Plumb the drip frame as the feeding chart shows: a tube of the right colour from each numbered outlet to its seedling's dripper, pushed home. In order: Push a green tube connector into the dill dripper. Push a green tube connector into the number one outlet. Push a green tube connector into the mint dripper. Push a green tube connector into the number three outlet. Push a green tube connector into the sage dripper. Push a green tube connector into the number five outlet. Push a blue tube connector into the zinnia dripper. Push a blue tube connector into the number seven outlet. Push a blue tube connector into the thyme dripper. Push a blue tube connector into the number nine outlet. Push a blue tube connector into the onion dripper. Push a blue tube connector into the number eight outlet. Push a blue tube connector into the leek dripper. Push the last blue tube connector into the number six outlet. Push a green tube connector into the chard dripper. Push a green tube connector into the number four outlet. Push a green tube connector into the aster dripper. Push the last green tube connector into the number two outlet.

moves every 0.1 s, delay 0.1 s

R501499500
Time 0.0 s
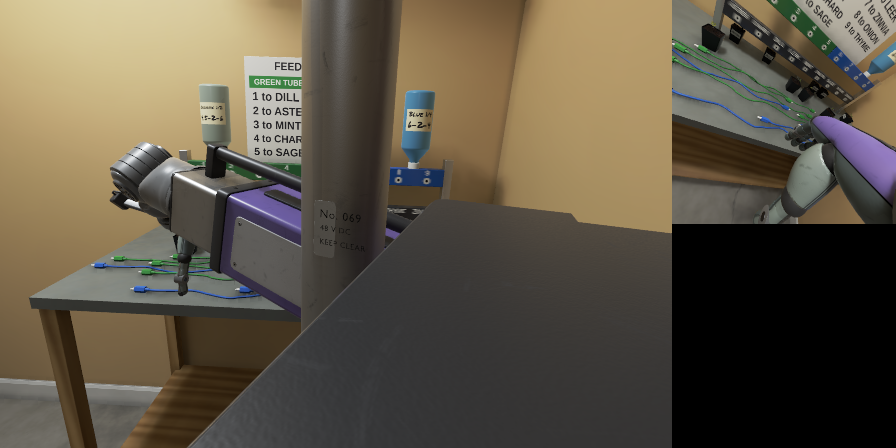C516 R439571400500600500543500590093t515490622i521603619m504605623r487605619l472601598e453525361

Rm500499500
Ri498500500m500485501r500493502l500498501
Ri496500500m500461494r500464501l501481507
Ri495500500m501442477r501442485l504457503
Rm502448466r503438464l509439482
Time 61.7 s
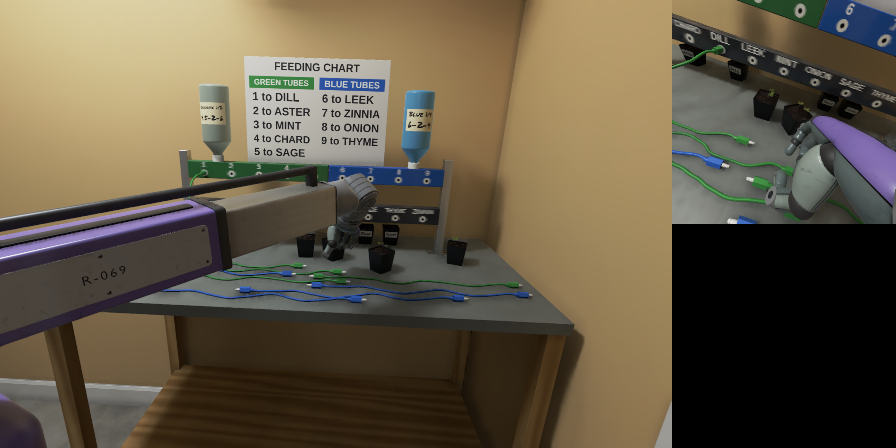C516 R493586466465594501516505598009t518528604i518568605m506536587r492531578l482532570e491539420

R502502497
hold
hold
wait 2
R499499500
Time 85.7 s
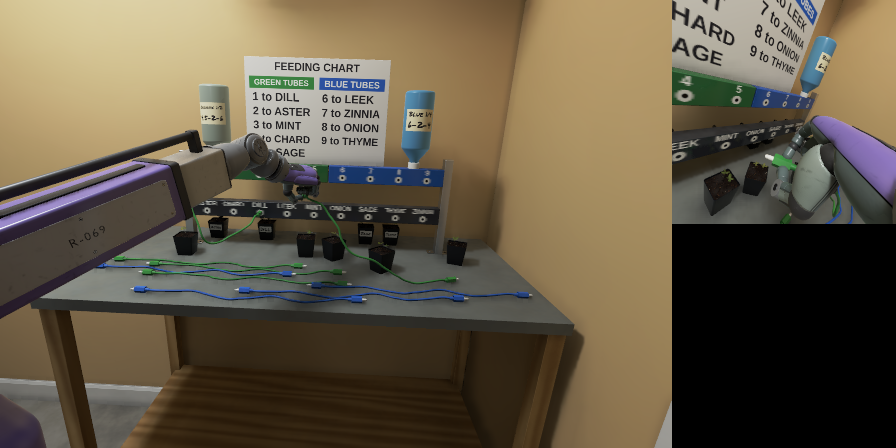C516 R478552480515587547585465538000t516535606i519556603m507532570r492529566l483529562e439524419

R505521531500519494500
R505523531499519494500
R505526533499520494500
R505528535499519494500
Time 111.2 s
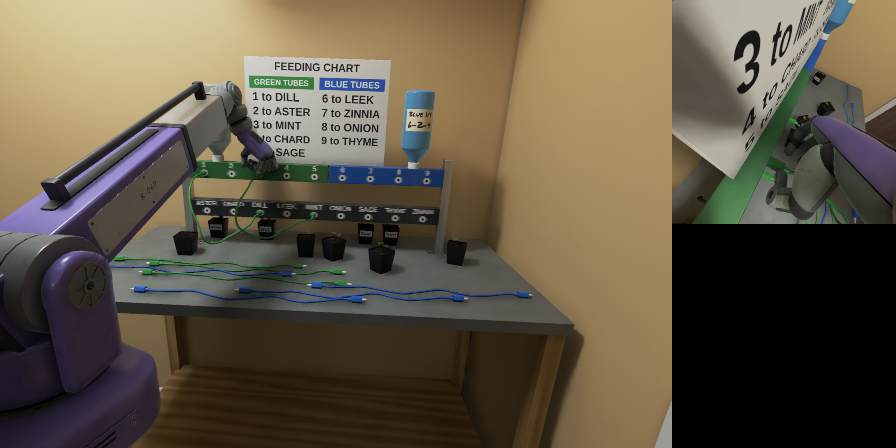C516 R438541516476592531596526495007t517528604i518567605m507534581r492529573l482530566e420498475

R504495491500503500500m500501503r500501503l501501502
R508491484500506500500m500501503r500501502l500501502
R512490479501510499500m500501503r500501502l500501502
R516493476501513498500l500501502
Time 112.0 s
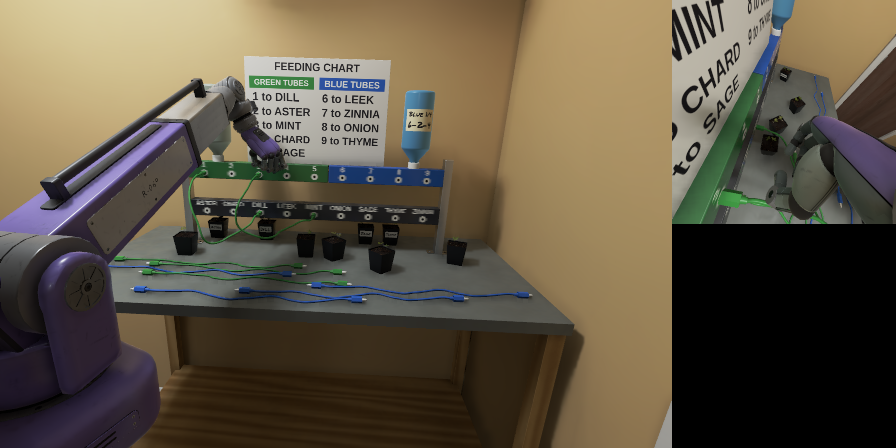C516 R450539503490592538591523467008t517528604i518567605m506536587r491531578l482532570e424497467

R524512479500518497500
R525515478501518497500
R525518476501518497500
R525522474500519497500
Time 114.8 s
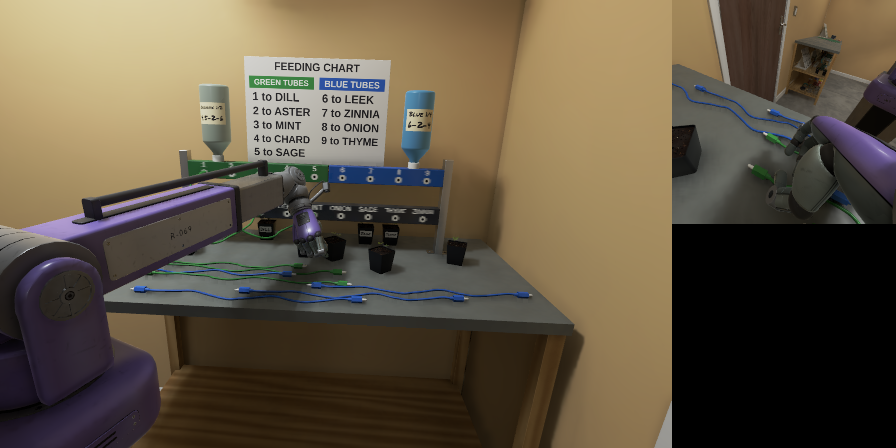C516 R492588471543590508504507400009t517528604i518567605m506536587r491531578l481532570e456543471

hold
R505506500
R510514501500501500500
R515523501
R516528501500501500500
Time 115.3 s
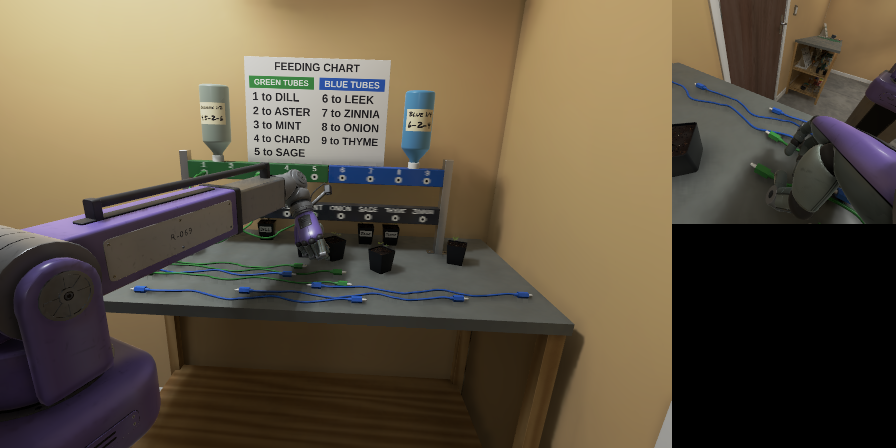C516 R494591471544590508504507400009t517528604i518567605m506536587r491531578l481532570e458546472

R513524501
R507515500
R503509499
R501505499
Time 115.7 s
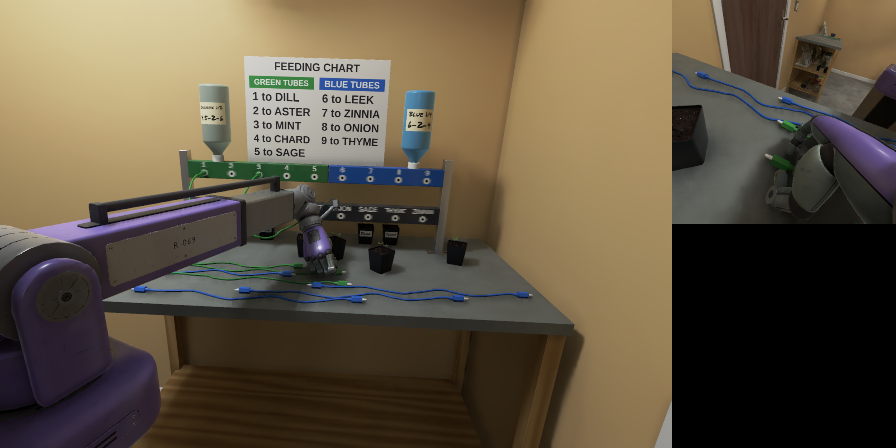C516 R499601472544590507503507400009t517528604i518567605m506536587r491531578l481532570e463554474

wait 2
Rt500502499i500499500
Rt500505500i500496500
R501501500
Rt500504500i500496500
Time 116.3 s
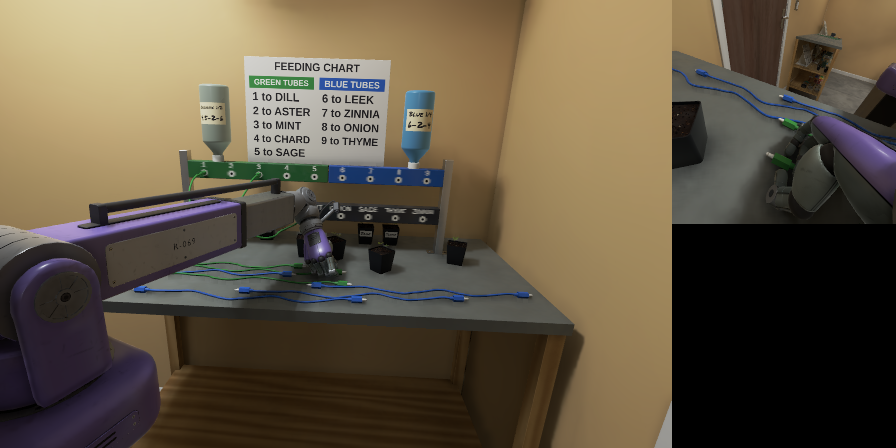C516 R500602472544590507503507400006t517530604i518565604m506536587r491531578l481532570e463556473

Ri500496500
Ri500496500
Rt500501498i500497499
Rt501509494i502491494m500499496r500499497l501500498
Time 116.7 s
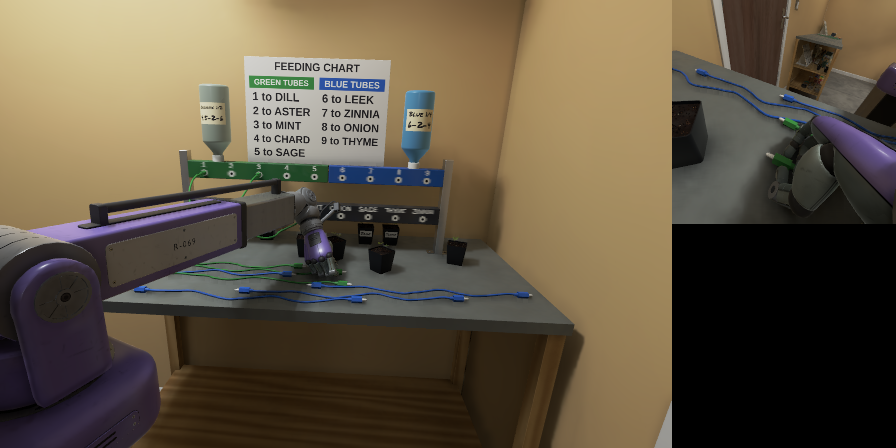C516 R500602472544590508503507400000t517533604i518561604m506536587r491531578l481532570e463556474

Rt502517490i503484489m500498496r500499496l502499496
Rt502514493i503487492m500498496r500499496
Rt501511495i501490495m500498496r500499496l502500496
R500499499t501509495i501493497m500498496r500499496l502500496
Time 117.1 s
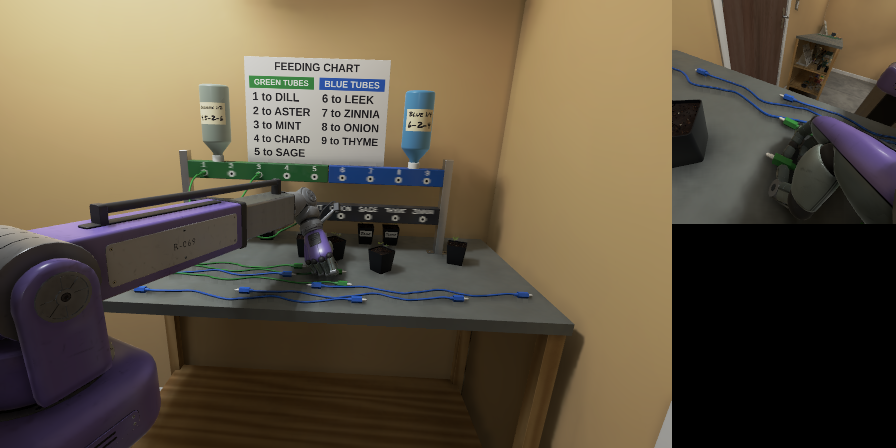C516 R500602472544590508503507400000t518534603i520558602m506535583r492530575l483531567e463556474

Rm500499496r500499496
Rt501511494i502490495m501499496r500499496l501499496
Rt500508495i501491495m501499496r500499496l500499496
Rt500509494m500499496r500499496
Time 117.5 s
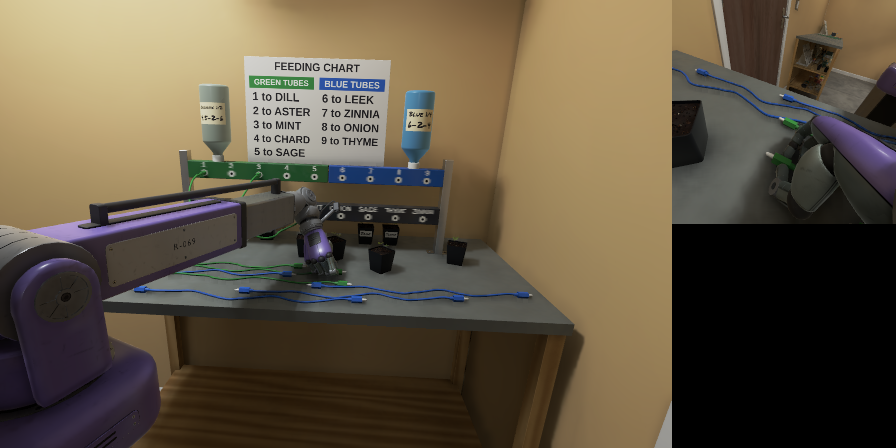C516 R500602472544590508503507400000t518535604i519559604m506533578r492529571l484531562e463556474

Rt500512493i502489493m500499496r500499496l500500497
Rt501515491i503486491m500499496r500500496
Rt502517489i504484489m500500496l500501498
Rt502519487i504483488r500500497
Rt502520486i504482487m500501498r500500497
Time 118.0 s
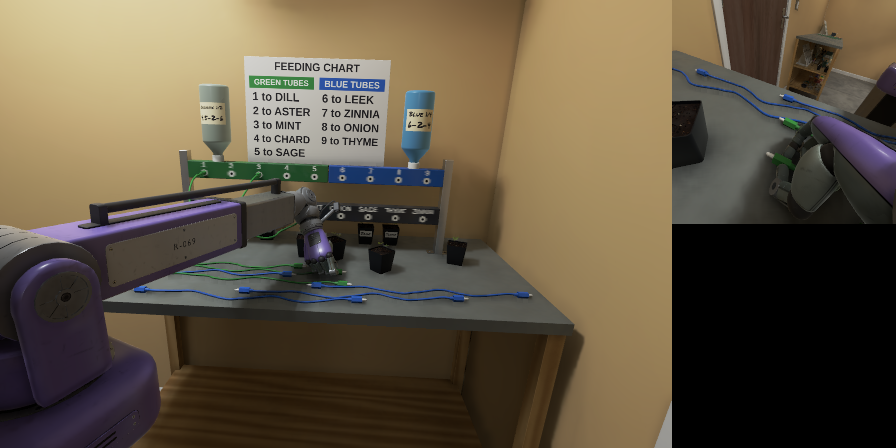C516 R500602472544590508503507400000t518535604i519558603m507532572r492528566l483531557e463556474

Ri504483488
Rm500500499r500501498
hold
hold
Rl501499505
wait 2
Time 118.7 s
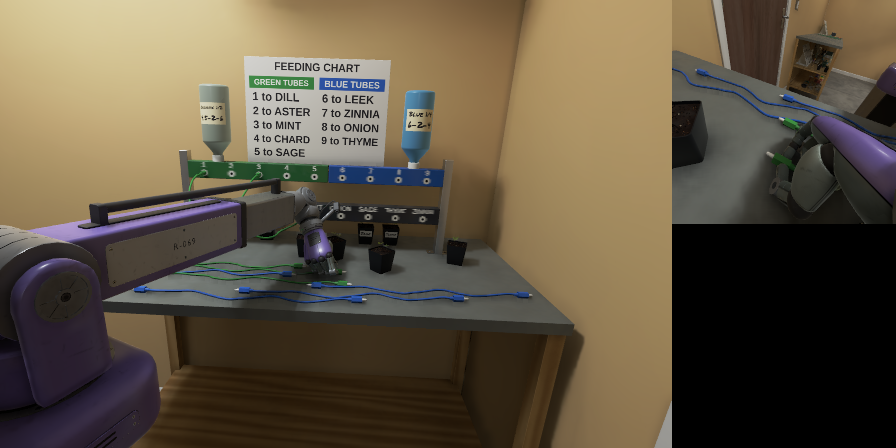C516 R500602472544590508503507400000t518536604i519558603m507532570r492529565l483531558e463556474

Rl502499505
hold
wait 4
R500493497501499500500
R498483495502498501500
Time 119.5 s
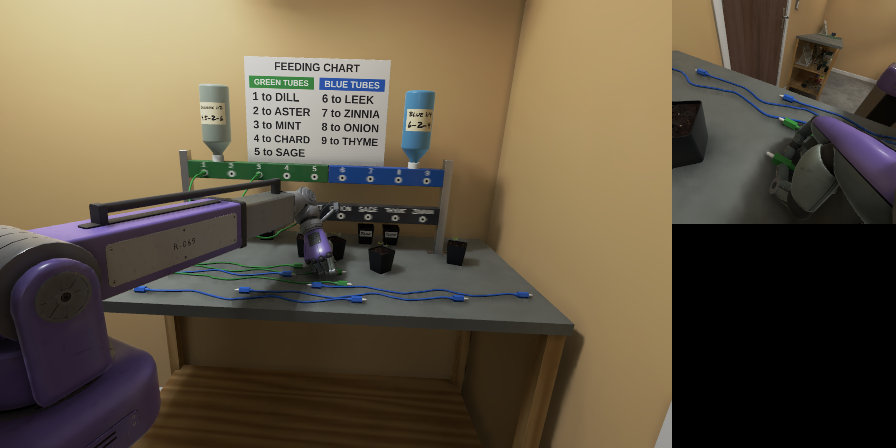C516 R500602472544590508503507400000t518536605i519558603m507532570r493529566l483529561e463556474

R495471492501495501500
R493462489499492501500
R492454486497489501500
R492450484496487501500
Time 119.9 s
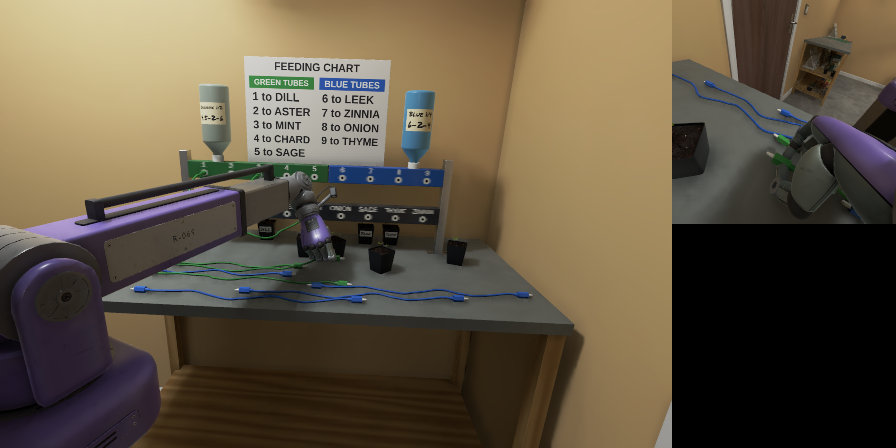C516 R497589469541590512512508401000t518536605i519558603m507532570r493529566l483529561e460546468

R494448482495485500500
R498449482493485499500
R503449482493484499500
R509450483493483498500
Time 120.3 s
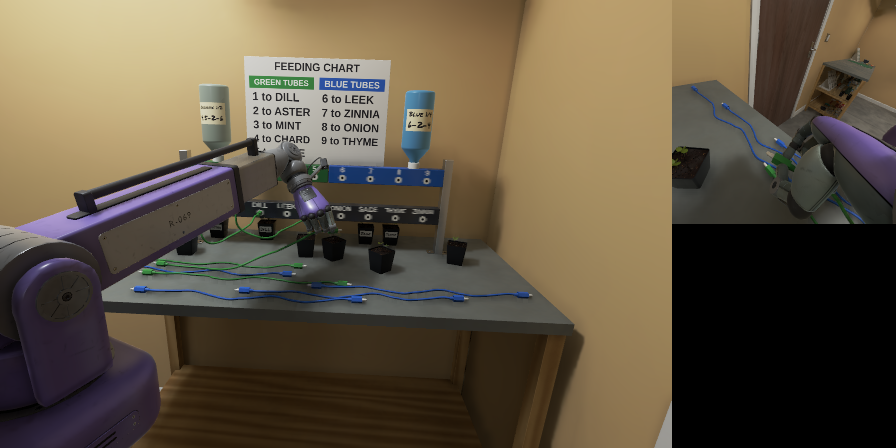C516 R495567462538592513533500406000t518536605i519558603m507532570r493529566l483529561e454529459

R516452483493483497500
R521454485493483497500
R526459489494483497500
R529464493495483496500
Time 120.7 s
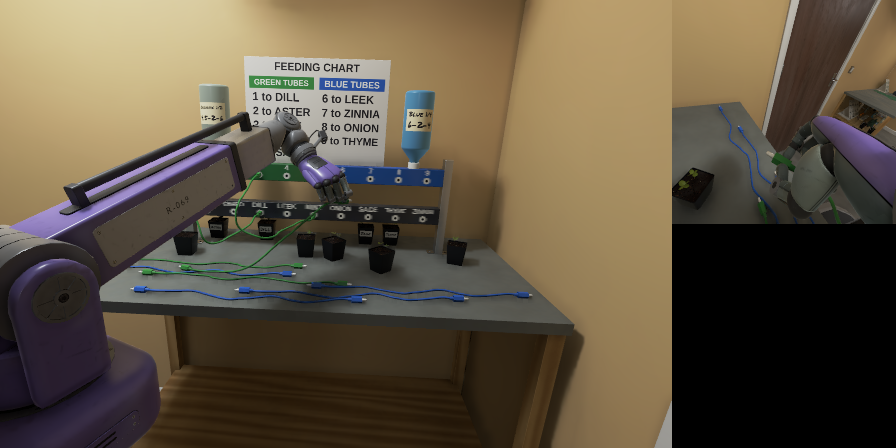C516 R502547456537592514556490418000t518536605i519558603m507532570r493529566l483529561e454514449

R530472498495482496500
R529480503494482496500
R526490509494483495500
R523496515495482495500
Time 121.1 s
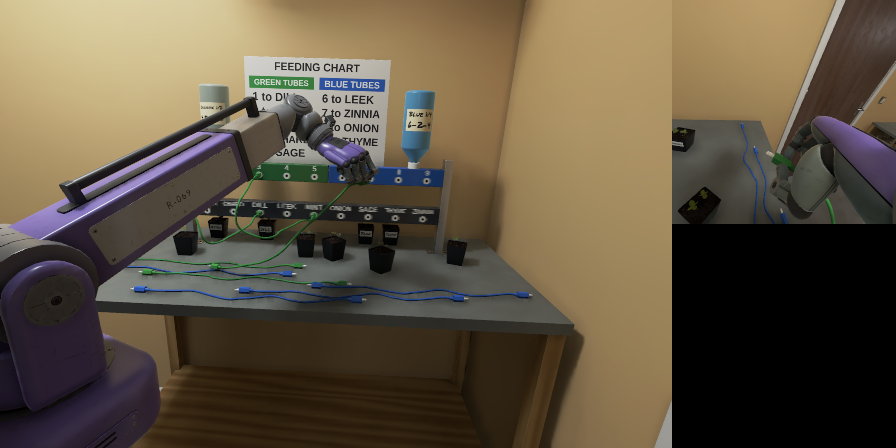C516 R514537457537591516574481436000t518536605i519558603m507532570r493529566l483529561e460507444

R519505520495482495500
R516512525495483494500
R512519530495483493500
R509524534495483493500
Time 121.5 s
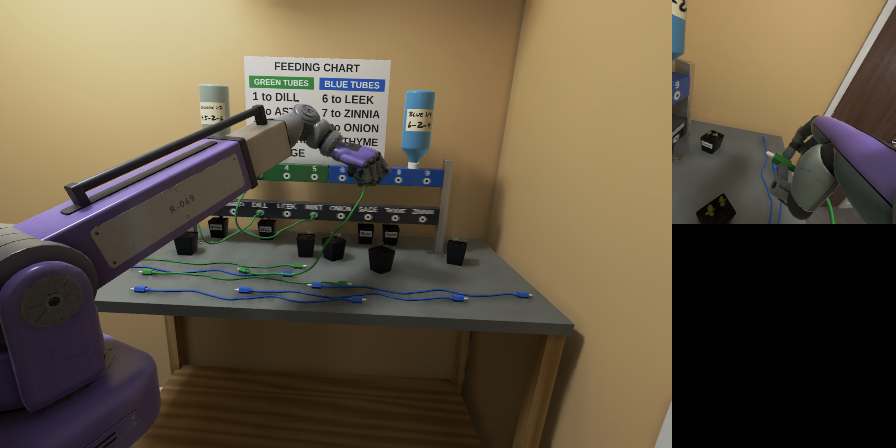C516 R522540466540590519586471458000t518536605i519558603m507532570r493529566l483529561e464511445

R507529537496483494500
R505533540496483494500
R503535540497484493500
R502535540497485493500
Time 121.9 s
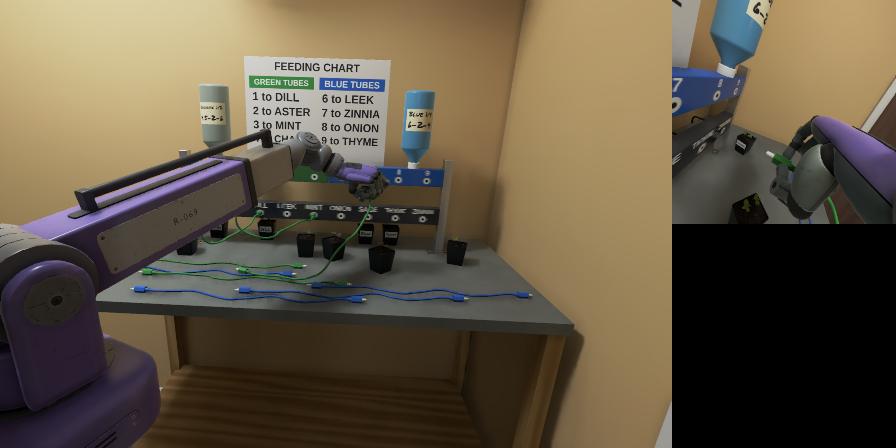C516 R524553483543587522590460482000t518536605i519558603m507532570r493529566l483529561e465523451

R501536539498487494500
R501536538499489495500
R501532533499491496500
R501527527499493497500
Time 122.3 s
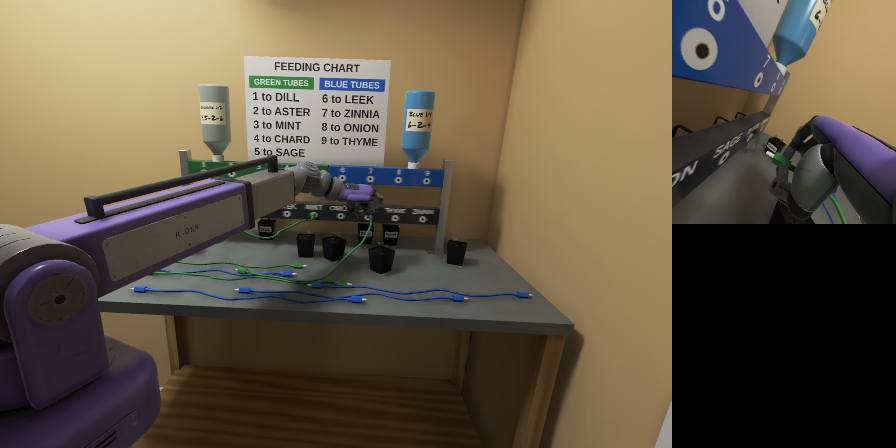C516 R524569501546584528588452500000t518536605i519558603m507532570r493529566l483529561e465542462

R501519519500495498500
R501512512
R500505505
hold
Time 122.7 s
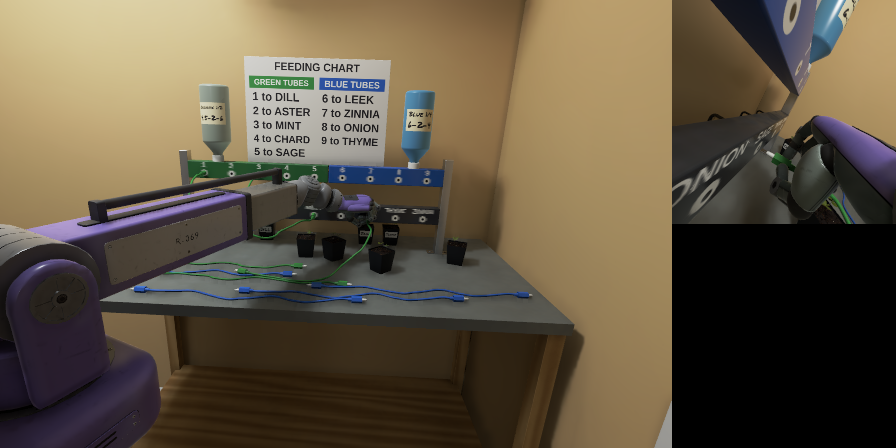C516 R524575507547583529587450504000t518536605i519558603m507532570r493529566l483529561e466548465

hold
hold
R501499500500499500500
R501499502500497500500
R501498504501496500500
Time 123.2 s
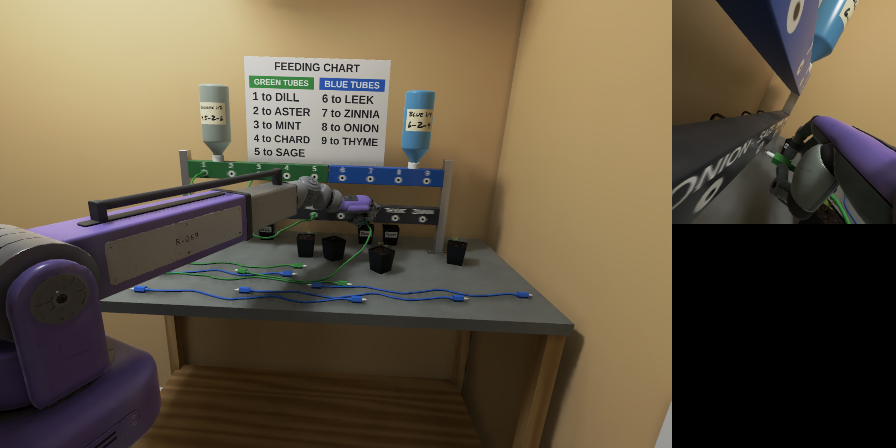C516 R524575508546583530587450504000t518536605i519558603m507532570r493529566l483529561e466548466

R501498504501497500500
R501499503
R501499503
R500499503
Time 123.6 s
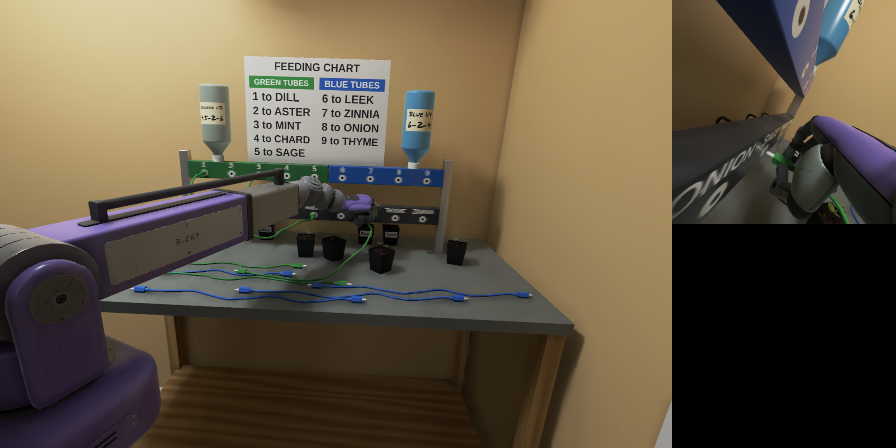C516 R525575510545583532586450507000t518536605i519558603m507532570r493529566l483529561e467548466

R500499503
R500499504
R500499503
R500499502
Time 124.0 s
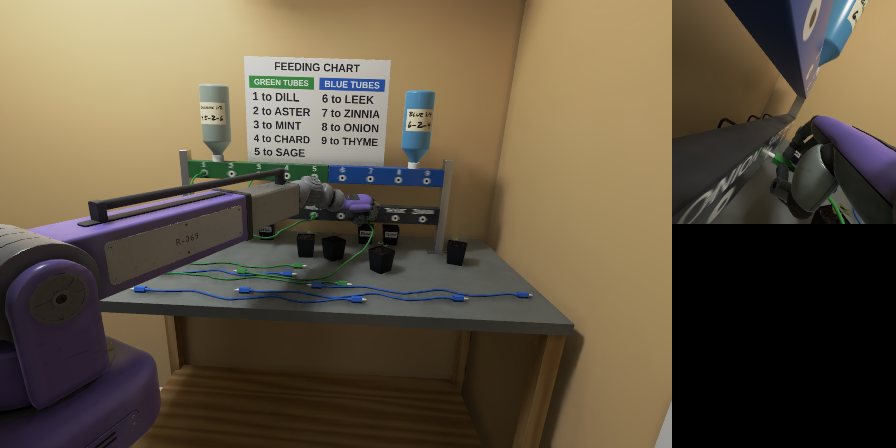C516 R525575511545583532586450507000t518536605i519557603m507532570r493529566l483529561e467548468

hold
R500499499
hold
hold
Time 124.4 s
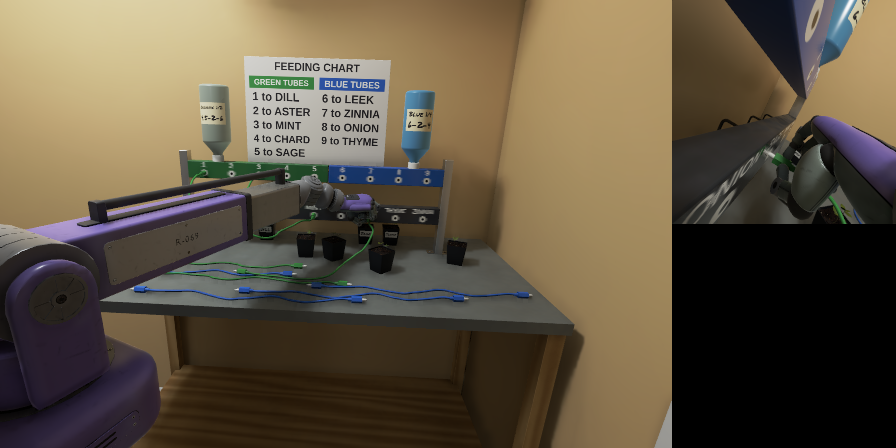C516 R525575511545583532586450507000t518536605i519557603m507532570r493529566l483529561e467548467

hold
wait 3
R498500501
R497500503
R497500505
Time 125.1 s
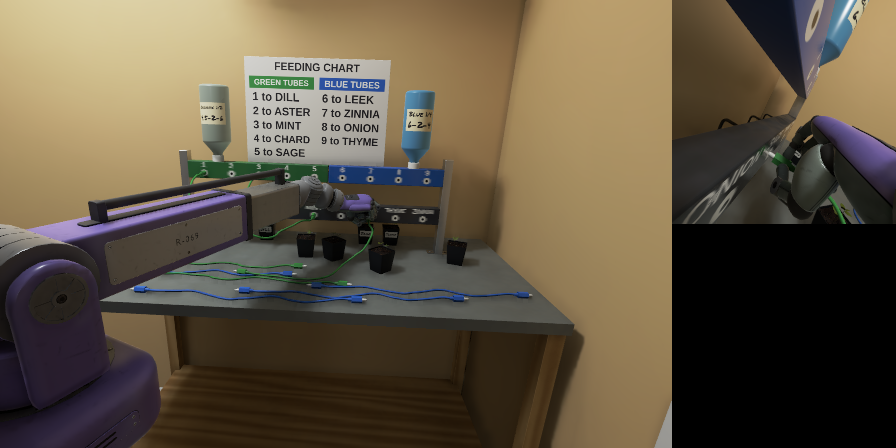C516 R525575511545583532586450507000t518537605i519558603m507532570r493529566l483529561e467548467

R497501507500499500500
R497501507
R497501508
R497501510
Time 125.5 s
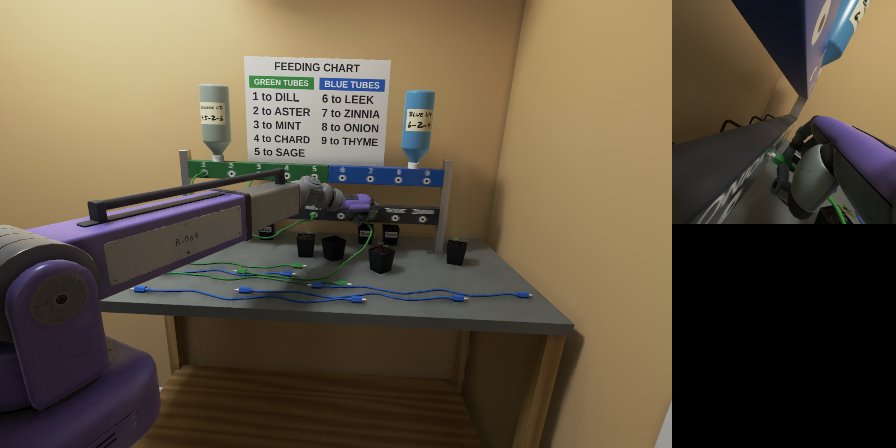C516 R524575512545583532586450507000t517537604i519558603m507532570r493529566l483529561e467548469

R498502511
R498502510
Rl500500503
hold
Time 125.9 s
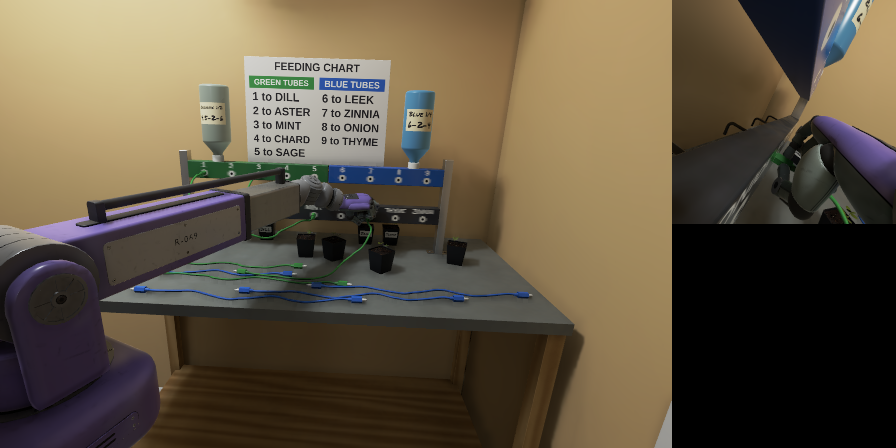C516 R524575514545583532587450507000t517537604i519559603m507532570r493529566l483529561e467548470

hold
R498501503t503513491i503487492r500500499l501500501
R499499499500500500500t501504498i501496498r500500501l501500499
R499499498t500499500i500501500l500500499
R499499499
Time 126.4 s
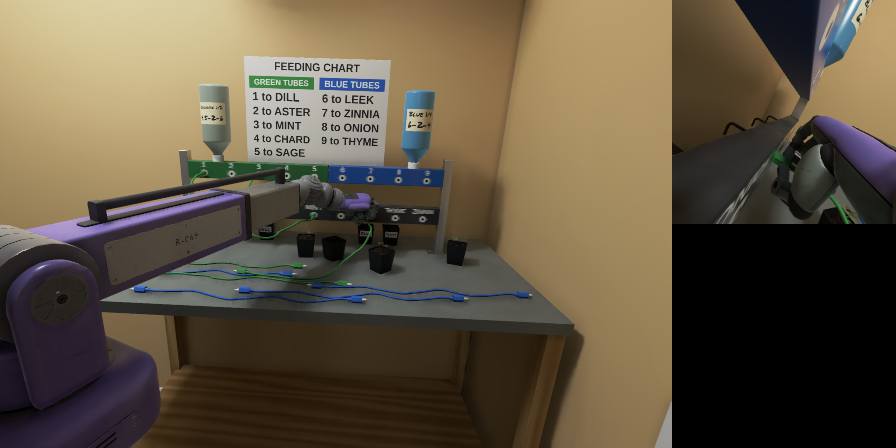C516 R524575514545583533587450507000t517537604i519559603m507532570r493529564l482528564e467548470

R498498499t499499500i500501500
R498496498t500499500
R496492497t500496500i500502500
R495490496t500493501i499506501m500500503r500500503l500501502
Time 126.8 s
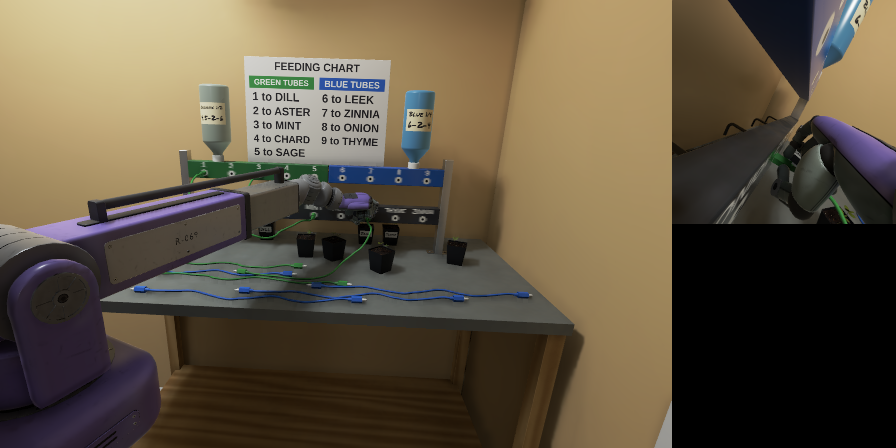C516 R523574513545583533587450507000t517536604i519561604m507532570r493529565l481528563e466547469

R496493496t500493499m500502511r499500503l500502504
Rm500502512r499501509l501502503
R500499499t501498499m499502511r499501508l501501502
Rl501501502
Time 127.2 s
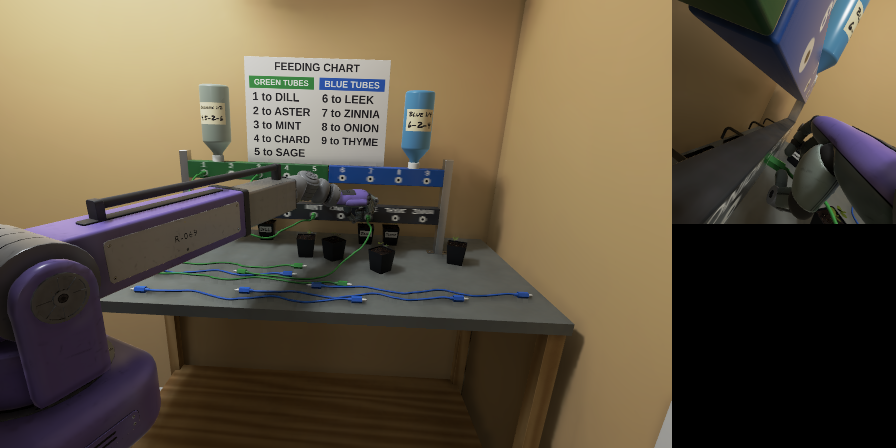C516 R522572512545583533587450507007t517528604i518567605m507534580r492529571l481530566e465545468

R500498498m499501503r500501503l501501502
R496493493500498501500m500501503r500501503l501501502
R490488488500496502500l501501502
R481485485499494503500m500501502l500501502
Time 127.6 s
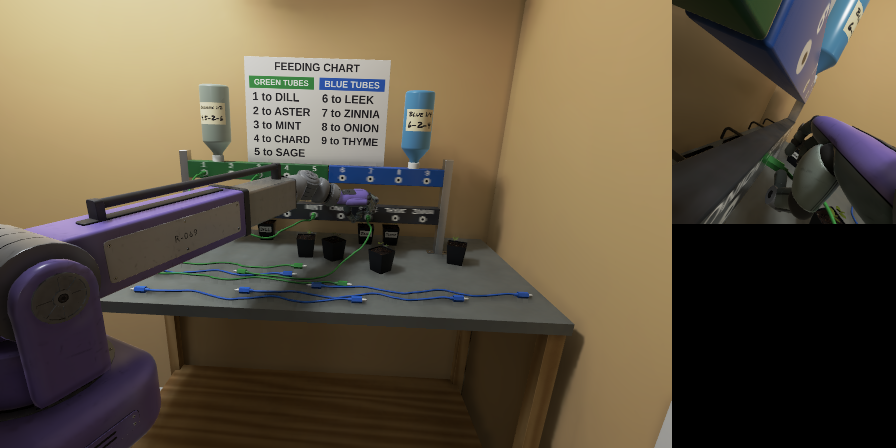C516 R521570511544584533587451509008t518528604i518567605m506535585r492531576l482531568e464543465

R472484486499491504500m500501501l500501502
R463487489498488504500m500501501r500500501l500501502
R457490492497487505500
R454494494496487506500
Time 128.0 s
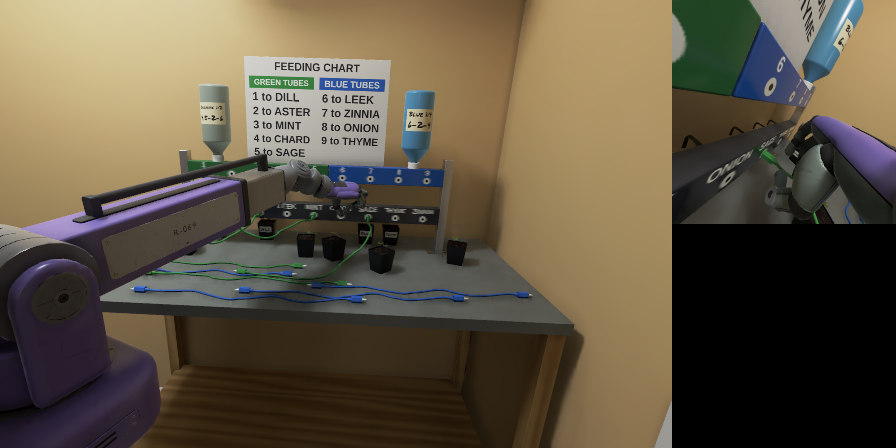C516 R510565506536586536587455520009t518528604i518567605m506536586r492531578l482532570e458537456

R454497495495487506500
R454499496495486506500
R456501498496485506500
R456502500496485506500
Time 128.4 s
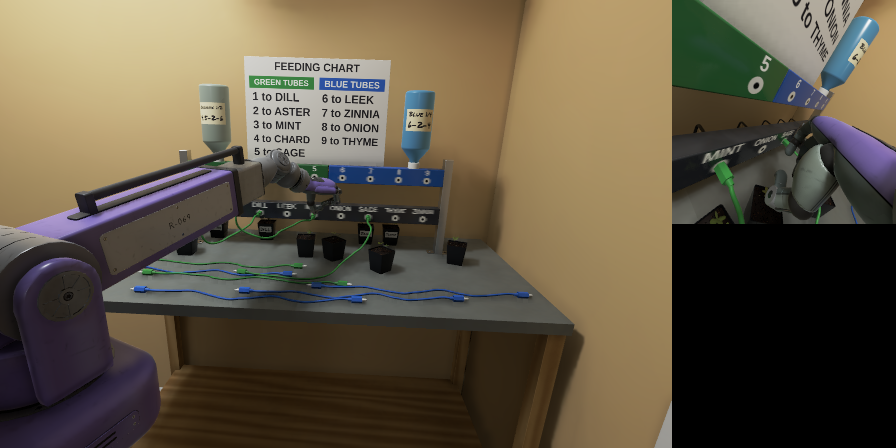C516 R490564503522591536584464540009t518528604i518567605m506536587r492531578l482532570e447533449

R457503501496485505500
R462503502497488504500
R471502502498493503500
R484501501499497502500
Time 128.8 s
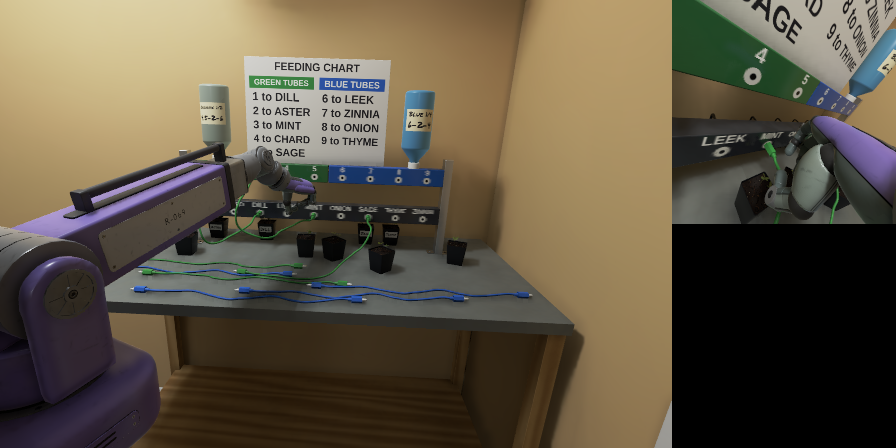C516 R471565503510594534577471558009t518528604i518567605m506536587r492531578l482532570e439531444

hold
hold
R501499499
hold
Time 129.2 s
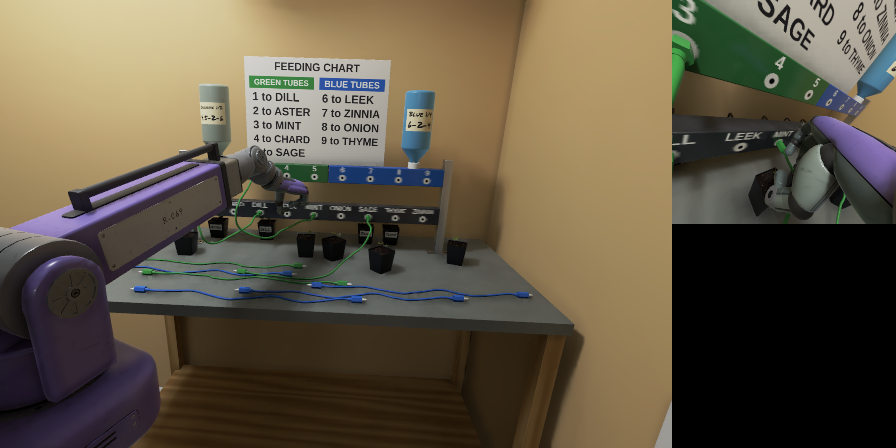C516 R467566504507594533575473560009t518528604i518567605m506536587r492531578l482532570e437531444

B498493500
B495481500
B492467500
B490456500
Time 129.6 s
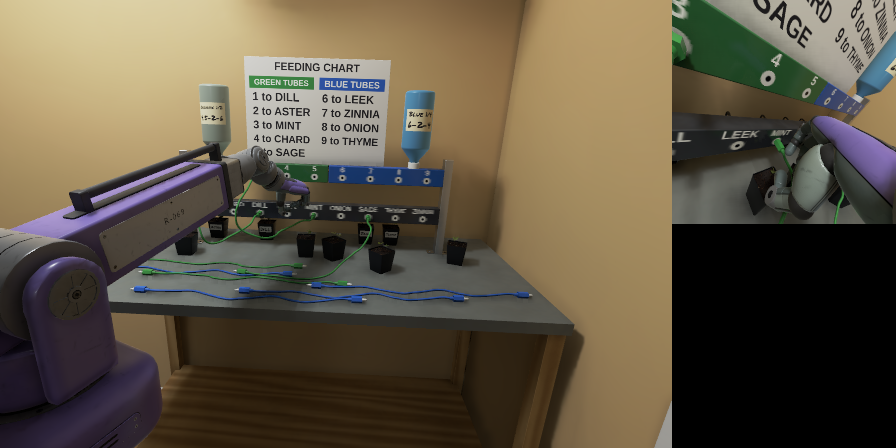C516 R471566500507594533576473560009t518528604i518567605m506536587r492531578l482532570e443531439

B488447500
B487442500
B486439500
B486440500
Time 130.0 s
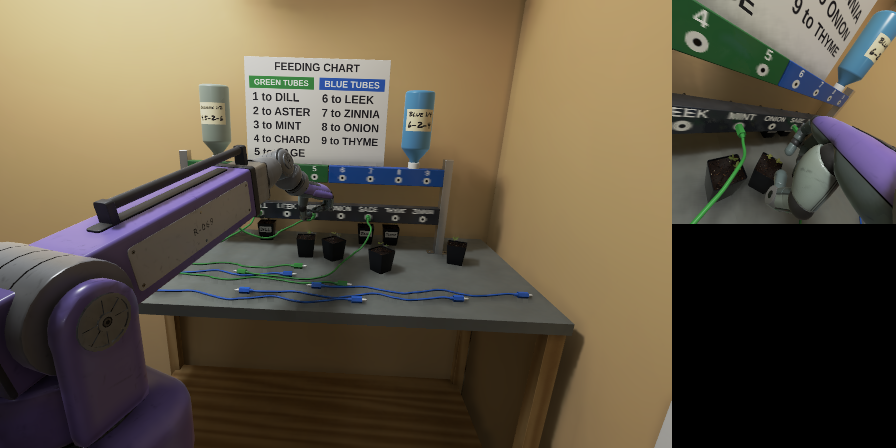C516 R490566486507594533576473560009t518528604i518567605m506536587r492531578l482532570e462531424

B487445500
B489453500
B492464500
B495477500
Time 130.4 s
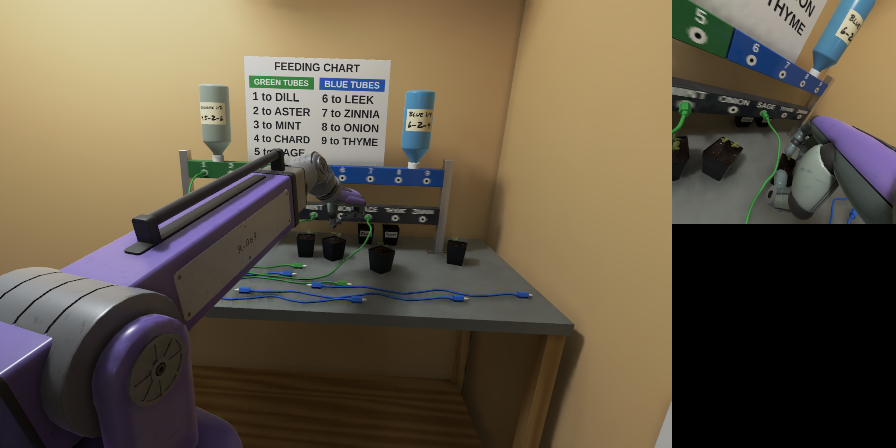C516 R506566473507594533576473560009t518528604i518567605m506536587r492531578l482532570e476531414

hold
hold
hold
hold
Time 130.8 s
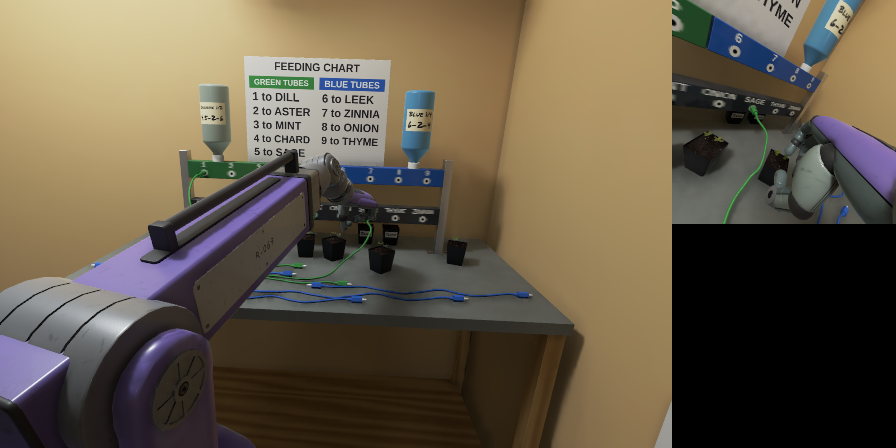C516 R510566469507594533576473560009t518528604i518567605m506536587r492531578l482532570e480531410

R500499499
R493500500500497502500
R485501502499495504500
R477500506498493507500
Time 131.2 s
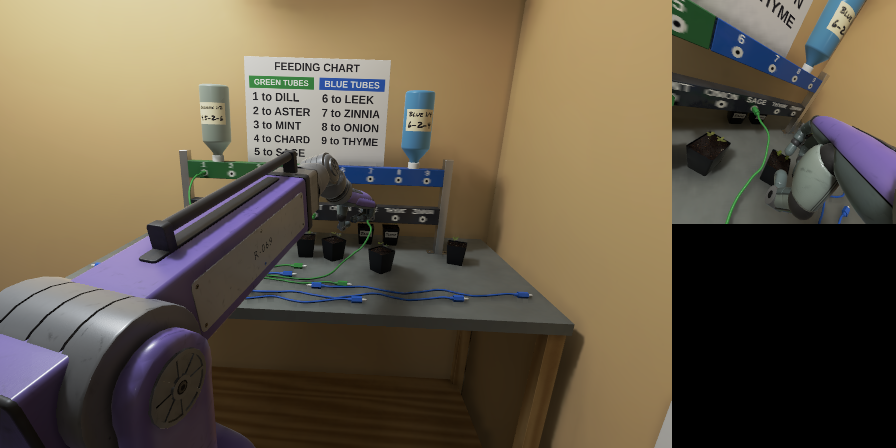C516 R509566470506594533575474561009t518528604i518567605m506536587r492531578l482532570e480531410

R469499509498491509500
R462498508497489510500
R457498503496488511500
R455501495496488511500
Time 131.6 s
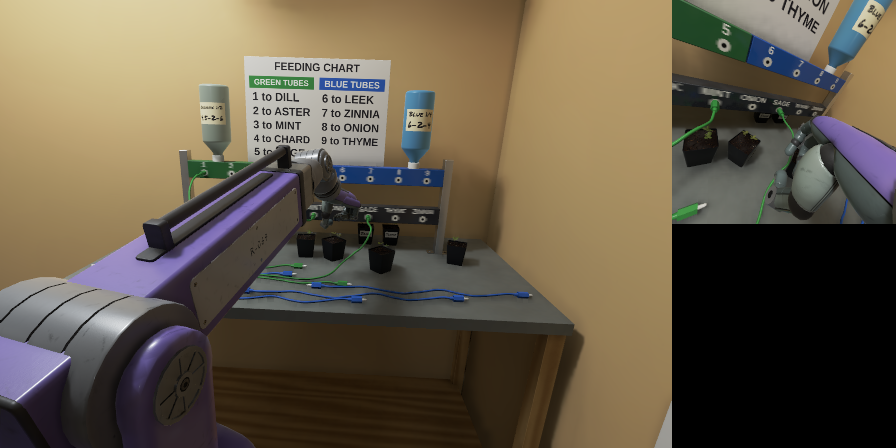C516 R496566472491595529569485571009t518528604i518567605m506536587r492531578l482532570e477528412

R455503488496487510500
R456507486496487508500
R456511487496486507500
R455516489496486508500
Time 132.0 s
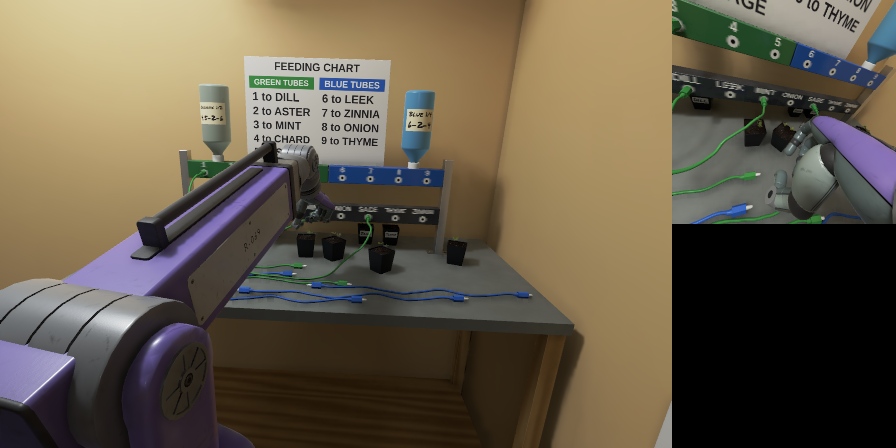C516 R474568468473594519554499584009t518528604i518567605m506536587r492531578l482532570e469528409

R456519493497487508500
R458523497498488507500
R461526501499489506500
R467525503500491505500
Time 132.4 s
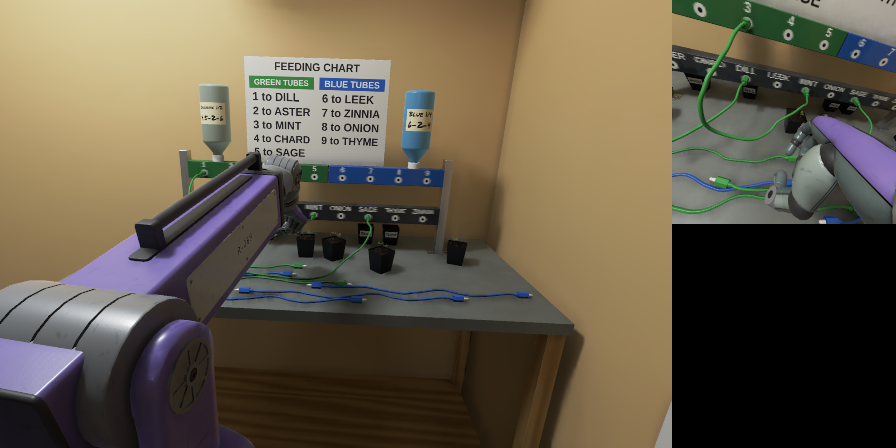C516 R457576465463592510540507592009t518528604i518567605m506536587r492531578l482532570e464533408

R473523505501493504500
R482518505501495503500
R489514504502497502500
R495507501
